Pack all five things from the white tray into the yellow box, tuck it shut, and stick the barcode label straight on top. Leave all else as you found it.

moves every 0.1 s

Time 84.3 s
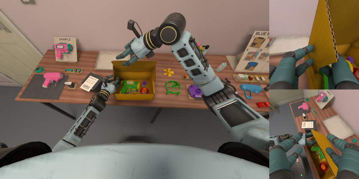C560 R486584345434570526539503592059t518462631i519538631m481538631r481462631e575590291 L466645356532519593595492469000t519506631i519492630m481491630r481506631e422616235 E500560

R474497544504478492500
R475504543504479492500
R476512538503480493500
R478517532503481493500
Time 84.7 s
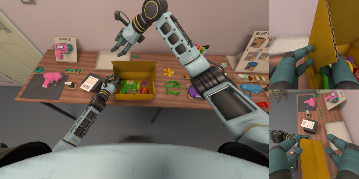C560 R477586359436576511514497599059t518462631i519538631m481538631r481462631e561578301 L466645356532519593595492469000t519506631i519492630m481491630r481506631e422616235 E500560

R483519523503484494500
R488517514503488496500
R494511507502493498500
hold
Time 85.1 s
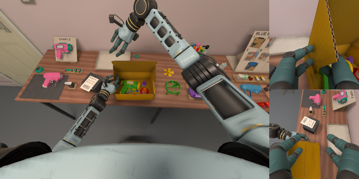C560 R473591364438579503499495600059t518462631i519538631m481538631r481462631e551571303 L466645356532519593595492469000t519506631i519492630m481491630r481506631e423616235 E500560

hold
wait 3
R501500499
R502501500 Lt500488494i500510496m500512495
hold
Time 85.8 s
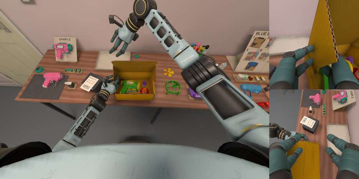C560 R473592364438579504499494600059t518462631i519538631m481538631r481462631e551571303 L466645356532519593595492469000t519506631i519492630m481491630r481506631e422616235 E500560

hold
hold
R501503491501501500500 Lt500485492i500514494m500516493r500481490
R500507484501502500500 Lt500479487i500524486m500526485r500472481
